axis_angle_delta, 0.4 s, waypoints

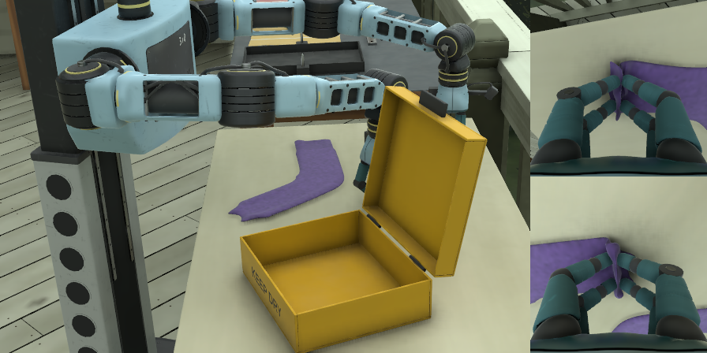R 519 27 812, 0 0 -100, -68 -74 0, 1, tips 19 -12 126, 19 5 123, -19 8 125, -19 -9 125. L 609 302 820, 0 0 -100, 14 -99 0, 0, tips 19 11 129, 19 -6 127, -19 -9 129, -19 8 128. Base. Camera 813 -1422 1572, -31 85 -43, 95 32 -6

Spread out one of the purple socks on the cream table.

right position: 0.4 0.4 -0.2; rotation: -0.86 -0.03 0.52 0.1; gripper: 0.0; thumb: 0.0 0.2 0.2; index: 0.0 0.2 0.4; middle: 0.0 -0.1 0.2; ring: 0.0 0.2 0.2
left position: 0.0 0.0 0.0; rotation: 0.79 -0.53 0.31 0.1; thumb: 0.0 -1.8 -0.9; index: 0.0 2.2 -1.3; middle: 0.0 2.7 -1.6; ring: 0.0 -2.7 -1.7
base: 0.0 0.0 0.0
